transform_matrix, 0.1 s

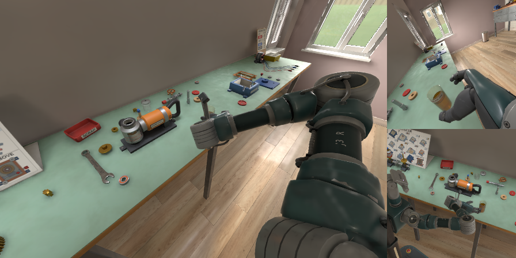R 504 -364 968, 83 -22 -51, -25 -97 0, 81, tips 15 -1 125, 24 95 126, 6 95 125, -10 41 66, -22 39 60. Base. Head -30 42. Camera 125 -46 1335, 64 -37 -67, -50 -87 0
matrix: 0.489 -0.253 0.835 0.504 -0.126 -0.967 -0.219 -0.364 0.863 0.002 -0.505 0.968; gripper: 0.081; thumb: 0.015 -0.001 0.125; index: 0.024 0.095 0.126; middle: 0.006 0.095 0.125; ring: -0.010 0.041 0.066; little: -0.022 0.039 0.060
base: 0.000 0.000 0.000
head: -0.522 0.733

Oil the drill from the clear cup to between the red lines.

matrix: 0.489 -0.252 0.835 0.505 -0.126 -0.968 -0.219 -0.365 0.863 0.002 -0.505 0.967; thumb: 0.015 0.000 0.125; index: 0.024 0.094 0.126; middle: 0.006 0.094 0.125; little: -0.021 0.039 0.059
head: -0.521 0.733
